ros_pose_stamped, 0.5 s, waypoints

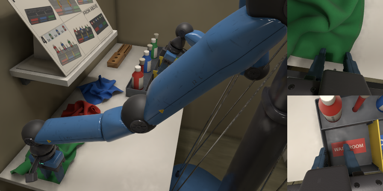R 331 -261 168, 37 0 -93, -1 -100 0, 36. L 601 298 14, 0 0 -100, -100 0 0, 40. Base. Camera 213 625 704, 17 -77 -62, -97 -24 3
right_pose: {position: {x: 0.3311, y: -0.2610, z: 0.1676}, orientation: {x: -0.982, y: 0.003, z: -0.190, w: 0.001}}
right_gripper: {position: 0.0356}
left_pose: {position: {x: 0.6010, y: 0.2975, z: 0.0141}, orientation: {x: -0.706, y: 0.708, z: 0.000, w: 0.000}}
left_gripper: {position: 0.0401}
base: {forward: 0.0000, left: 0.0000, turn_left: 0.000}

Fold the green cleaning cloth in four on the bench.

right_pose: {position: {x: 0.3312, y: -0.2609, z: 0.1676}, orientation: {x: -0.982, y: 0.003, z: -0.190, w: 0.001}}
left_pose: {position: {x: 0.6011, y: 0.2983, z: 0.0128}, orientation: {x: -0.706, y: 0.708, z: 0.003, w: 0.000}}
left_gripper: {position: 0.0341}
base: {forward: 0.0001, left: 0.0001, turn_left: 0.000}
